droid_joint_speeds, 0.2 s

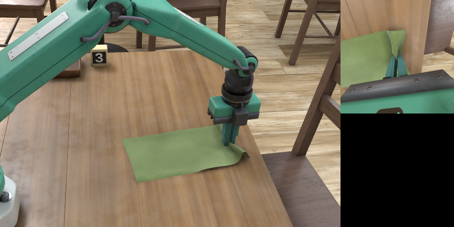R joints -16 52 72 55 99, 559 165 14, 0 0 -100, 99 14 0, 5. Camera 263 -632 721, 14 78 -61, 99 -14 5

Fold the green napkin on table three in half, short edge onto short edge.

[-0.02, -0.26, 0.16, 0.07, 0.02, 0.96]
